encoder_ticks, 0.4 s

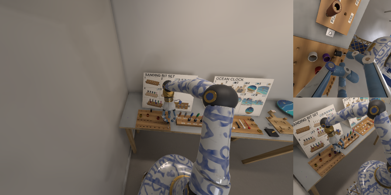R joints -3 43 34 91 -23 81 -146, 428 160 915, -36 -26 -90, -91 -12 40, 31, tips 0 29 103, 18 10 146, -18 10 147. Torso joints 516. Base. Camera 15 180 1542, 64 25 -72, 36 -93 0
2014,2539,2433,3082,1784,2966,389,31,0,29,103,18,10,146,-18,10,147,516,0,0,2048

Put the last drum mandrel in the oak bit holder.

2014,2602,2439,3037,1792,2998,339,31,0,28,102,18,10,146,-19,11,147,516,0,0,2048
